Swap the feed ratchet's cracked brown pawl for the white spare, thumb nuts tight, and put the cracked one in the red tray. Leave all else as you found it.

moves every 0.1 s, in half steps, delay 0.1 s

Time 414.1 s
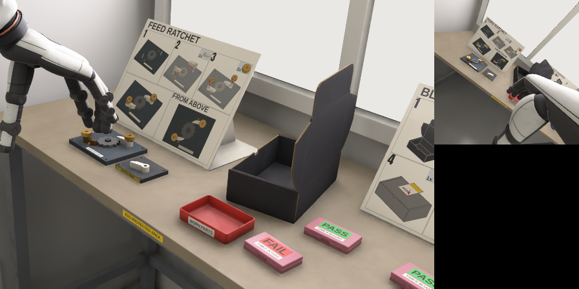C524 R437598479500600500569500573136t521485675i530648677m506649678r482650673l460647646e317546469

hold
Ri499500500m500498500
Ri497500500m500473498r500485502l500497502
Ri494500500m501437479r501441491l502469509
Ri493500499m502423446r502416458l509424494
Rm503445439r503430424l510414454
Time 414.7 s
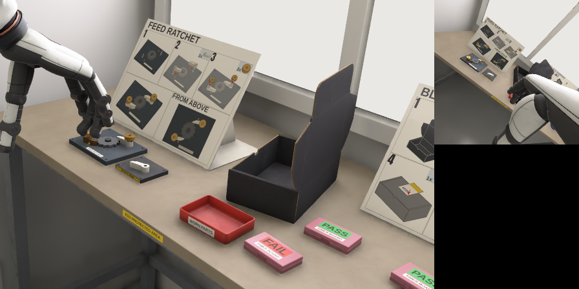C524 R437598479500600500569500573118t521485675i525648677m506600666r483608670l462626654e317546469

Rm502477457r501468434l506445436
Rm501495484r501494466l501486451
Rm500498491r501500492l500501478
Ri499501500m500500493r501501497l501502491
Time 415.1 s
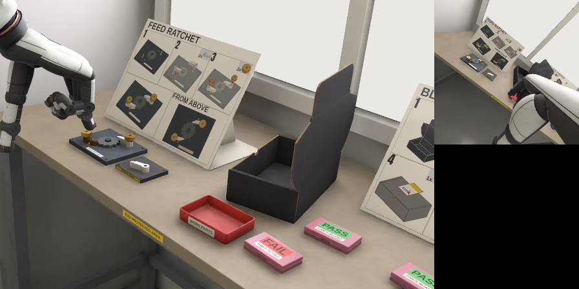C524 R437598479500600500569500572097t521484675i522643678m509562612r485556596l469555591e317546469

R497504522500502500500t500506501i500496500
R494512559500506500500t500511501i500490500
R492520591500508500500t500513501i500488500
R491524609500510498500t500513500i500489500
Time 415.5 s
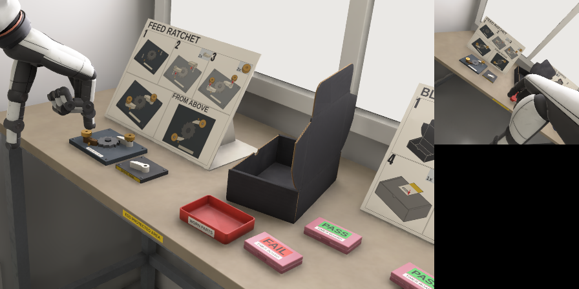C524 R436599488500600500571500570084t522493676i522635678m509562605r486557594l470556585e315546469

R489524617500512498500t500512500i500488500
R487524619502512498500t500513500i500488500
R487526619502512498500t500513500i500489500
R487526619502512498500t500512500i500488500
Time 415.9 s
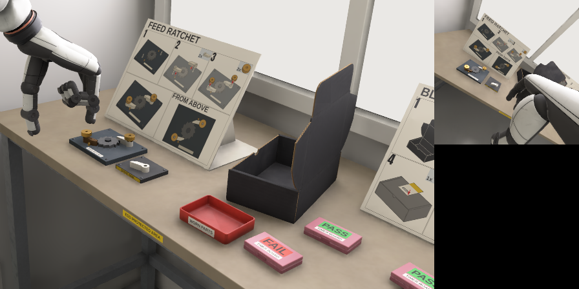C524 R435605512499600499577501564061t522509677i522620678m509562605r486557594l470556585e312546466

R489526619502510498500t500511500i500489500
R490526621504510498500t500510500i500495500
R489526619504512498500t500499500
R489526617502512498500t500512499i501485498m500500498r500500498l500500498
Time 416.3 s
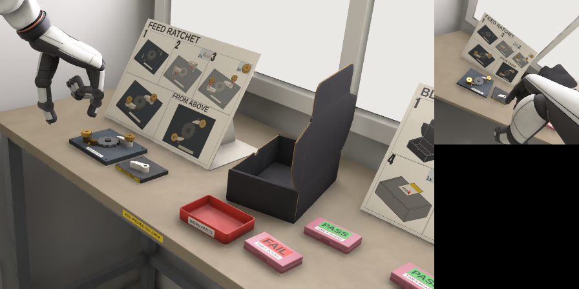C524 R433611538499600499582501557042t522522677i522609678m509562605r486557594l470556585e317546466

R489526619502512498500t500501500i500498500m501500500r500499500l501500500
R489524617504510498500i500499500m500500501r500500501
R489526617504510498500t500498501i499506501
R489528617504512498500t500501500
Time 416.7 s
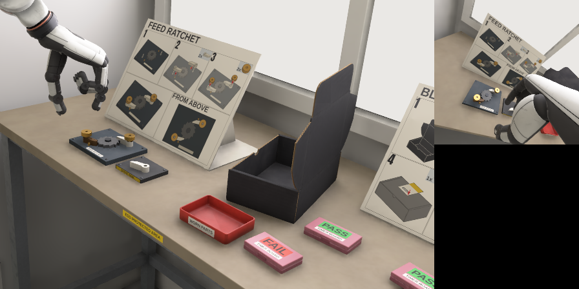C524 R431617563500600499587501550038t521524677i522605678m509562605r486557594l470556585e327546473

R490534603502510500500
R491540585502508500500
R494548559
R496550528504502498500
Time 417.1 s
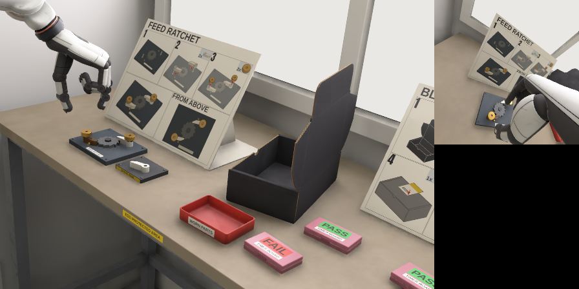C524 R429625584499600499590501543037t522526677i522607678m509562606r486557594l470556585e335549485

R500544506
R500532500
R500520498
hold
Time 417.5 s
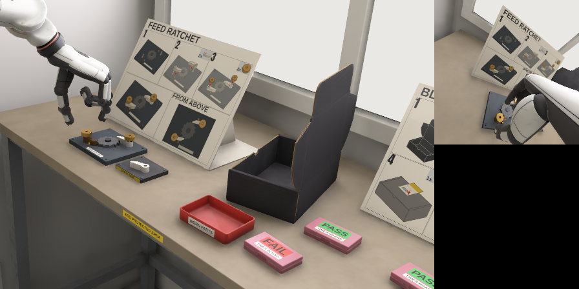C524 R429634587500600500590500543037t522526677i522607678m509562606r486557594l470556585e337550488

hold
hold
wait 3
R500496496
hold
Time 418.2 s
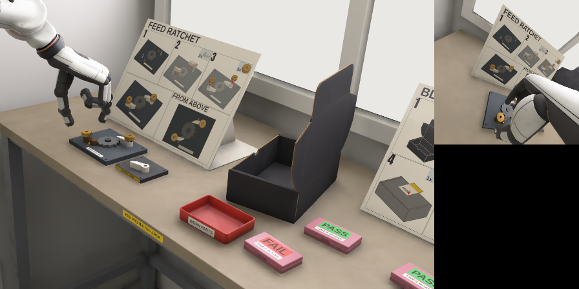C524 R429634586500600500590500543037t522526677i522607678m509562606r486557594l470556585e337550488

hold
hold
R500510494500502500500t500504500i500496500
R501520490t500505500i500494500
R501528492t500505500
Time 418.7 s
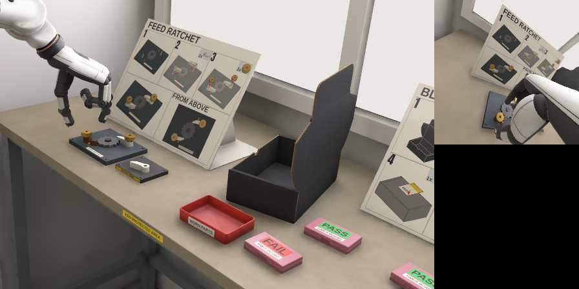C524 R429635586500600500591500542036t522527677i522606678m509562606r486557594l470556585e337550488

R502528496t500504500i500494500
R500526498t500504500i500494500
R500516498t500504500i500494500
R498508498t500504500i500494499
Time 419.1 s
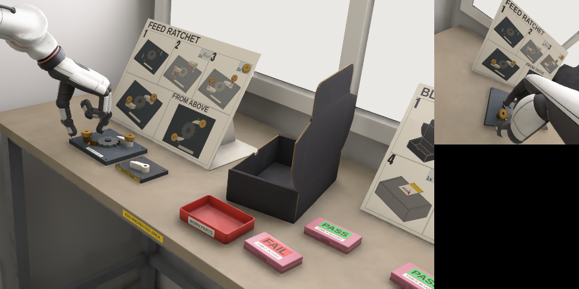C524 R430641585500600500591500542027t522533677i522599678m509562606r486557594l470556585e338550489

Rt500504500i500494499
Rt500504500i500494500
R500498498t499504500i499496500
Rt500504500i500496500
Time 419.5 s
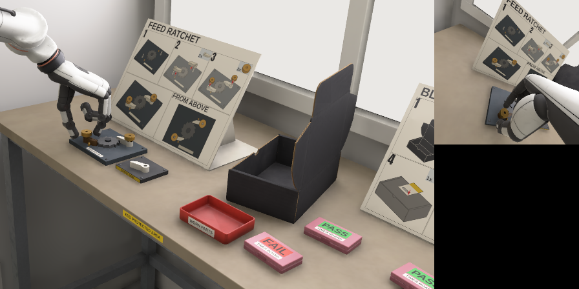C524 R429643585500600500591500542018t522537677i522592678m509562606r486557594l470556585e338550489

Rt500504500i500495500
Rt500505500i500495500
Rt500505500i500495500
Rt500505500i500500499
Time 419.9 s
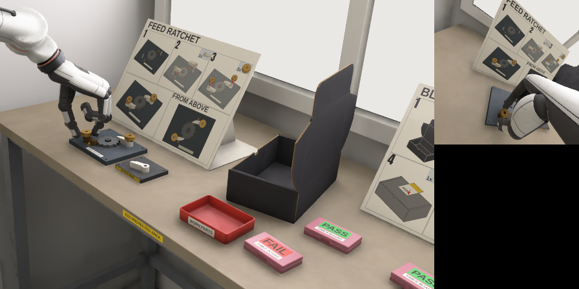C524 R430643585500600500591500542011t522542677i522587678m509562606r486557594l470556585e338550489

Rt500508498i501491497m500500499r500500499l500500499
R494498494t502525491i504474490m500500496r500500496l500500497
R492498493500498500500t504540484i507459482l500500496
R490498493500482500500t505542482i509454478m500500495r500500496l501501496
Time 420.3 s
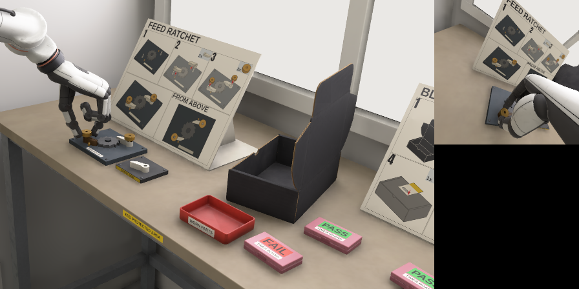C524 R429643585500600500591500542006t521547676i522587678m509562604r486557591l470556583e338550489

R490498493500464502500t505540482i509453477m500500495r500500496l501501496
R490498493500456502500t504538483r500500496
R492500493498454502500t502536483i509452477m500500496r500501496l500501497
R492500495498456502500t500535484m500500496r500501496l500501497
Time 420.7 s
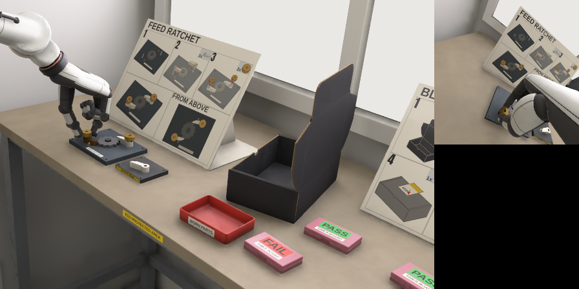C524 R429643584501600500577499564004t526551675i521590679m509562598r486557587l470557578e338549486

R494498496500458502500
R492498497500460504500t496533485m500500496r500501496l500501497
R492500495500462504500m500500496l500501497
R492500495500464504500
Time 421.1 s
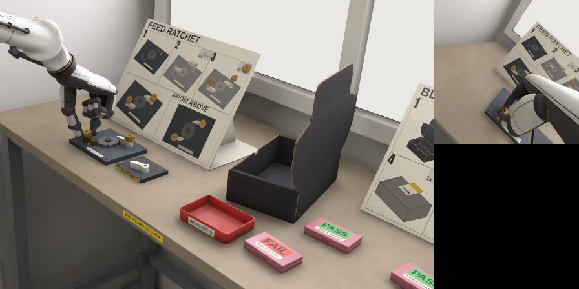C524 R429643584502600500555499583004t528552675i521590679m509563594r486558582l469558574e340550486

R492500495500466504500t495533485m500501496r499502498l500501498
R494500494498460504500
R498500496498454504500
R502500500498454504500
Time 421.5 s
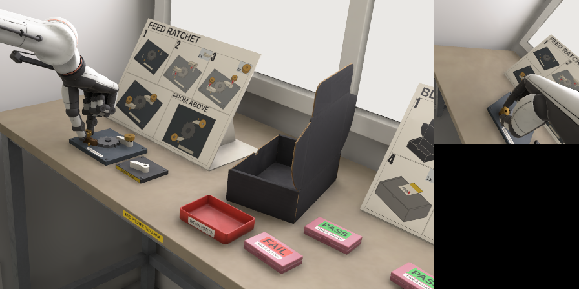C524 R429642584502600500530499595005t519551674i522590679m509564589r486560580l469560572e344551487

R504500504498456502500t506534485i510449475r500501499
R502500504500472502500
Rt507538484i509452476
hold
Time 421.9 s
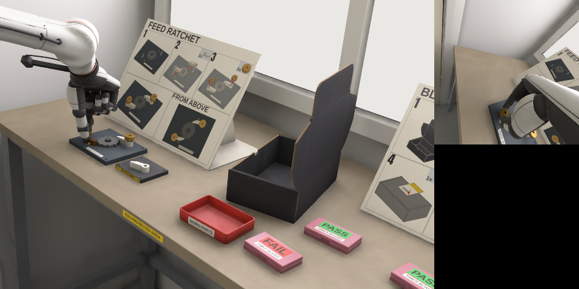C524 R429642585501600501505499600006t519548675i522586678m509564589r486561579l469560572e351554491

hold
Rt503522493i504473490
R500498498t500502499i500497499
Rt500499500i500501500
Ri500502500
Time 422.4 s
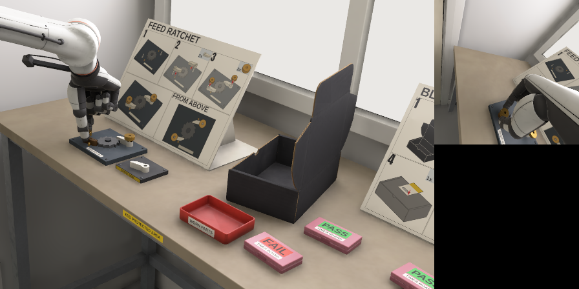C524 R429642585500600501505499600009t519546676i522587678m509564589r486561579l469560572e352555491

Rt500499500i500502500
Rt500498500i500502500
Rt500494500i499505500m500500503r500499502l500499502
Rt501494501m500498510r500497509l501497508
Rt502496501m500499507r500499507l501498505
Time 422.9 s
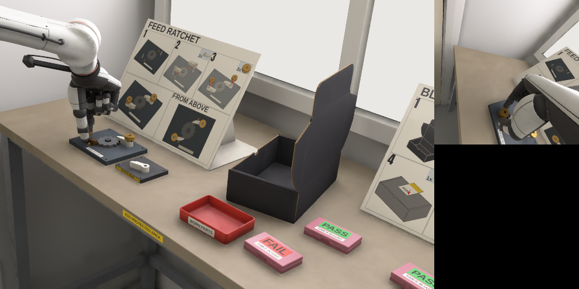C524 R430643585500600500505500600016t519541676i522593678m509563590r486560580l468559573e352555491

Rm500497507r500499504l501498508
Ri500499500m500498506r500500503l501499506
R500496498
R498494502r500500503
